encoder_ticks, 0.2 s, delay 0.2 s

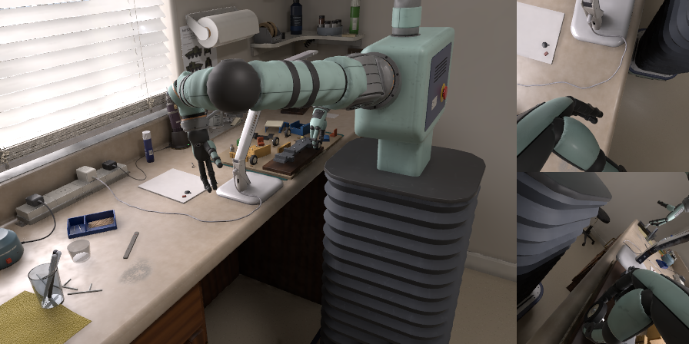R joints 15 51 -28 127 101 -87 -13, 297 -160 51, 0 0 -100, 2 100 0, 17, tips 13 19 104, 13 60 105, 5 38 53. L joints 68 91 -74 115 134 -114 46, 299 398 172, -71 41 -57, -49 29 82, 81, tips 13 10 103, 18 -89 104, 3 -90 105. Torso joints 348. Base. Camera -273 1112 612, 49 -76 -43, -85 -52 -4
2220,2631,1724,3491,3196,1054,1896,17,13,19,104,13,60,105,5,38,53,2820,3079,1203,3351,3578,754,2571,81,13,10,103,18,-89,104,3,-90,105,348,0,0,2048

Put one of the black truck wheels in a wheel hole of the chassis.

2226,2624,1723,3474,3189,1057,1888,2,13,28,103,14,50,103,5,38,53,2820,3079,1203,3351,3578,754,2571,81,13,10,103,18,-89,104,3,-90,105,348,0,0,2048
